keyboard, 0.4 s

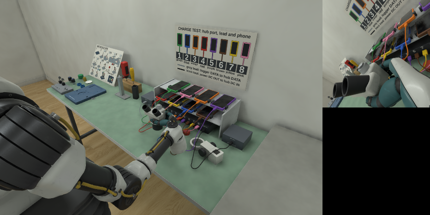R -40 555 809, -77 10 63, 63 0 78, 64, tips 14 11 125, 20 90 126, 4 91 125, -13 89 122, -28 89 109. Base. Camera 1442, -2 52 85, 100 4 0

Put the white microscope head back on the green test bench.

> a3 f14 w11 x15
